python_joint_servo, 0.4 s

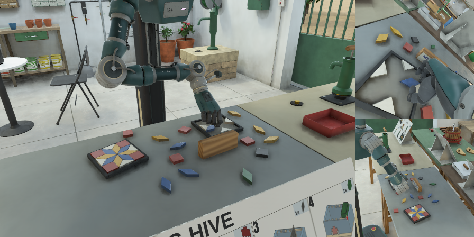R joints 20 34 -75 114 -7 -84 92, 368 -44 832, -2 4 -100, 97 -25 -3, 20, tips 17 22 106, 17 71 108, 6 43 73, -10 41 64, -22 40 58. Torso joints 843. Base. Camera 956 -732 1312, -68 59 -45, 67 75 -3
arm.servo_j([0.351, 0.596, -1.302, 1.982, -0.125, -1.466, 1.604])
arm.gripper.move(0.020)
arm.move_thumb(0.017, 0.022, 0.106)
arm.move_index(0.017, 0.071, 0.108)
arm.move_middle(0.006, 0.043, 0.073)
arm.move_ring(-0.010, 0.041, 0.064)
arm.move_little(-0.022, 0.040, 0.058)
torso.move(0.843)
base.move(0.000, 0.000, 0.000)

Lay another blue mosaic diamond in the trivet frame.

arm.servo_j([0.467, 0.885, -1.262, 2.165, 0.093, -1.259, 1.370])
arm.gripper.move(0.022)
arm.move_thumb(0.016, 0.021, 0.106)
arm.move_index(0.016, 0.072, 0.107)
arm.move_middle(0.006, 0.043, 0.074)
arm.move_ring(-0.010, 0.040, 0.065)
arm.move_little(-0.021, 0.040, 0.059)
